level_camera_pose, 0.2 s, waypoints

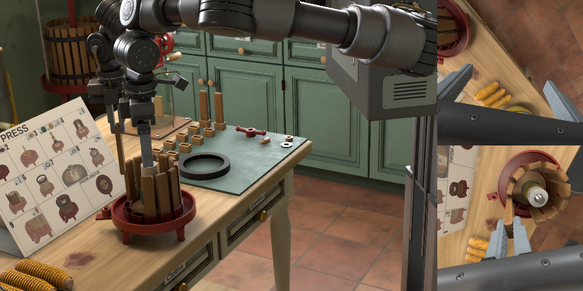R -283 632 1646, 0 100 0, 100 0 1, 11. L -184 585 1388, 0 100 0, 12 0 -99, 110. Base. Camera 916, -2 39 92, 100 6 0
R429658662500600500600500501011 L454646597500600500512500401110 B500500500

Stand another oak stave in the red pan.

R429669662499600500600501501000
